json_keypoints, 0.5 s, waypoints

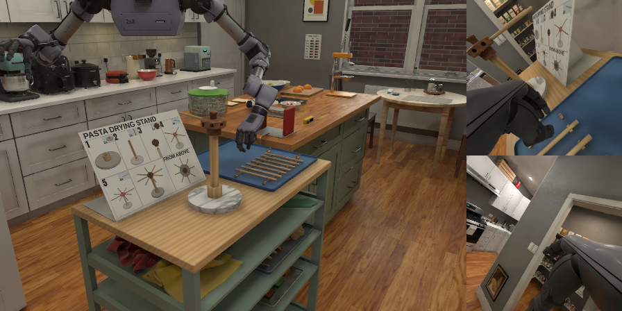R 470 -346 450, 62 9 -78, 79 -9 61, 96, tips 15 -12 123, 26 105 124, 5 106 125, -16 106 122, -40 102 103. L 309 402 122, -3 -1 -100, -73 68 1, 20, tips 15 -29 124, 22 -64 126, 5 -64 125, -11 -40 66, -27 -38 59. Base. Camera 1696 351 592, -94 0 -34, 0 100 0
{"right": {"points": [395.8, -357.0, 544.1, 424.2, -340.5, 414.9, 515.5, -350.6, 485.8], "thumb": [15.0, -12.1, 123.1], "index": [25.9, 105.4, 124.4], "middle": [5.0, 106.3, 125.3], "ring": [-16.1, 106.2, 121.7], "little": [-39.7, 102.0, 103.2]}, "left": {"points": [312.5, 403.8, 242.2, 294.3, 415.7, 122.6, 323.3, 388.7, 122.0], "thumb": [14.9, -29.5, 124.1], "index": [22.0, -64.4, 125.6], "middle": [5.0, -63.9, 125.3], "ring": [-11.3, -40.2, 66.0], "little": [-27.1, -37.7, 59.4]}, "base": [0.0, 0.0, 0.000]}

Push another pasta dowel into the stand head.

{"right": {"points": [395.7, -356.8, 544.1, 424.2, -340.5, 414.9, 515.4, -350.6, 485.9], "thumb": [15.0, -12.0, 123.1], "ring": [-16.1, 106.2, 121.8]}, "left": {"points": [278.1, 428.7, 157.1, 262.3, 440.4, 37.1, 294.0, 416.1, 37.2], "thumb": [15.0, -29.2, 124.7], "index": [21.5, -64.5, 125.5], "ring": [-11.4, -40.1, 66.1], "little": [-27.3, -37.6, 59.5]}}
